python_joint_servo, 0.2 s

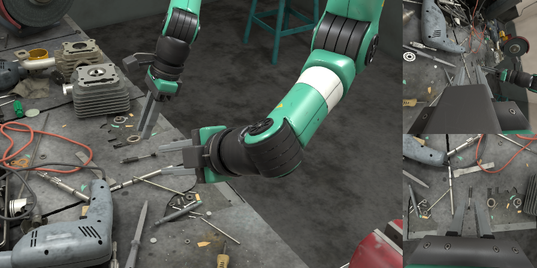R joints -39 -25 102 160 69 68, 181 -153 83, 34 -14 -93, -40 -92 0, 20. L joints 12 7 78 -125 95 148, 299 59 193, 2 -83 -56, -35 -53 77, 26. Torso joints 485. Base. Camera 714 539 721, -57 -56 -60, -70 71 1
right.servo_j([-0.684, -0.428, 1.786, 2.789, 1.198, 1.194])
right.gripper.move(0.020)
left.servo_j([0.203, 0.117, 1.363, -2.182, 1.665, 2.592])
left.gripper.move(0.026)
torso.move(0.485)
base.move(0.000, 0.000, 0.000)

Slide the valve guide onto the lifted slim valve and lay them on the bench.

right.servo_j([-0.685, -0.436, 1.822, 2.791, 1.226, 1.186])
left.servo_j([0.203, 0.117, 1.365, -2.183, 1.664, 2.593])
